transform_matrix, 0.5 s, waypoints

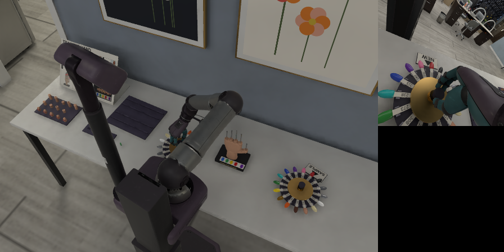R 389 233 94, 0 0 -100, -96 29 0, 21, tips 16 28 124, 24 64 125, 6 65 125, -10 40 59, -21 39 54. Base. Camera -407 -444 1501, 50 38 -78, 57 -82 -4
matrix: -0.286 -0.958 0.002 0.389 -0.958 0.286 0.000 0.233 0.000 -0.001 -1.000 0.094; gripper: 0.021; thumb: 0.016 0.028 0.124; index: 0.024 0.064 0.125; middle: 0.006 0.065 0.125; ring: -0.010 0.040 0.059; little: -0.021 0.039 0.054
base: 0.000 0.000 0.000

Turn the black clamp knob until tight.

matrix: -0.997 -0.082 -0.002 0.389 -0.082 0.997 0.006 0.235 0.001 0.006 -1.000 0.094; gripper: 0.006; thumb: 0.018 0.056 0.114; index: 0.022 0.052 0.121; middle: 0.006 0.051 0.120; ring: -0.011 0.042 0.056; little: -0.021 0.040 0.052
